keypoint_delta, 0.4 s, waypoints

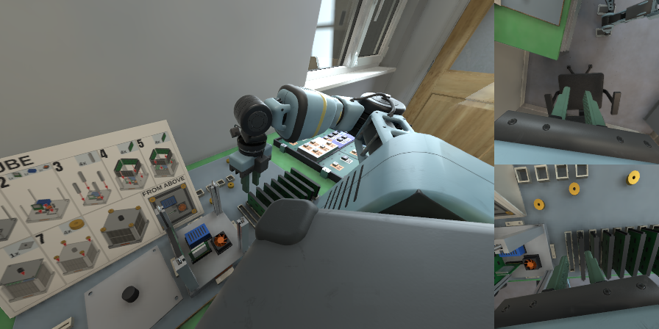R 10 343 341, 0 100 0, 70 0 71, 31. L -396 193 -276, 0 100 0, 65 0 -76, 26. Base. Head -55 38. Camera 1278, 0 62 79, 100 0 0

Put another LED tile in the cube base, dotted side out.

R497499498501501502502501501 L497501499502500499502501499 B515541428
